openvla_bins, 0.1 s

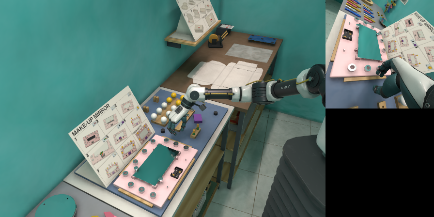R 79 114 1406, 4 81 59, -88 31 -36, 30, tips 14 24 125, 24 69 126, 7 69 126, -10 41 65, -22 39 59. Base. Camera 1024, -3 -80 -60

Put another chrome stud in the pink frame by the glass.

134 119 143 130 139 136 79 128 128 128 128 128 128 128 128 128 128 128 128 128 128 128 128 128 128
